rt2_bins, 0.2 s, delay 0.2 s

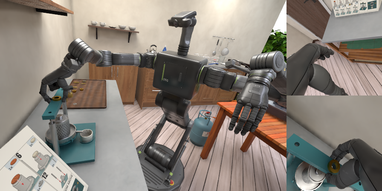R 661 -233 240, 0 1 -100, 80 -60 -1, 31, tips 15 23 124, 23 69 125, 6 69 125, -10 42 56, -21 40 53. L 345 367 294, 0 0 -100, -100 1 0, 96, tips 15 12 123, 21 -106 124, 4 -106 125, -13 -107 122, -28 -104 102. Base. Camera 876 318 535, -76 -49 -42, -59 80 13

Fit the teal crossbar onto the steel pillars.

0 128 128 123 128 128 128 212 128 128 128 128 128 128 128 128 128 128 128 128 128 128 128 128 128 128 128 128 128 0 128 128 128 128 128 128 128 128 128 128 128 128 128 128 128 128 128 128
